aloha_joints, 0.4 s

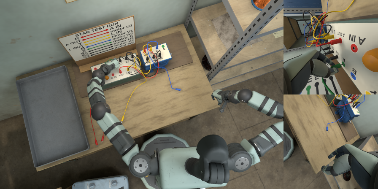R joints 120 64 50 127 56 5 -62, 383 -255 971, -28 -16 -94, 80 50 -33, 17, tips 13 18 105, 13 60 106, 5 36 62, -8 34 55. L joints 95 37 18 52 -35 -20 -114, 683 348 949, 70 13 -70, -20 98 -1, 2, tips 14 -29 105, 13 -49 106, 6 -38 53, -9 -36 47. Torso joints 813. Base. Camera 135 201 2268, 24 -1 -97, -6 -100 0
[1.666, 0.646, 0.309, 0.899, -0.609, -0.357, -1.993, 0.02, 0.014, -0.029, 0.105, 0.013, -0.049, 0.106, 0.006, -0.038, 0.053, -0.009, -0.036, 0.047, 2.092, 1.111, 0.880, 2.224, 0.983, 0.093, -1.082, 0.21, 0.013, 0.018, 0.105, 0.013, 0.060, 0.106, 0.005, 0.036, 0.062, -0.008, 0.034, 0.055, 0.813, 0.000, 0.000, 0.000]

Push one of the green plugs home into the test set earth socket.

[1.661, 0.643, 0.312, 0.892, -0.608, -0.360, -1.990, 0.00, 0.014, -0.040, 0.102, 0.015, -0.038, 0.103, 0.005, -0.038, 0.053, -0.009, -0.036, 0.047, 2.092, 1.110, 0.880, 2.224, 0.983, 0.092, -1.082, 0.21, 0.013, 0.019, 0.105, 0.013, 0.060, 0.106, 0.004, 0.036, 0.063, -0.008, 0.033, 0.056, 0.813, 0.000, 0.000, 0.001]
